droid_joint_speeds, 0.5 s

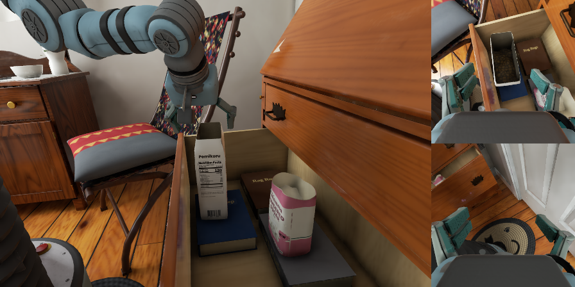R joints -23 24 89 94 -31 -61, 325 -232 211, 72 49 -50, 33 -87 -37, 120. L joints 37 18 50 -23 -102 105, 372 479 288, -34 53 -78, 86 51 -3, 105. Torso joints 178. Camera 699 124 431, -60 71 -37, 78 62 -6

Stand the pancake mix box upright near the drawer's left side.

[0.00, 0.00, 0.00, 0.00, 0.00, 0.00, 0.00, 0.01, -0.02, -0.03, -0.03, 0.02, 0.07, 0.13, 0.000]
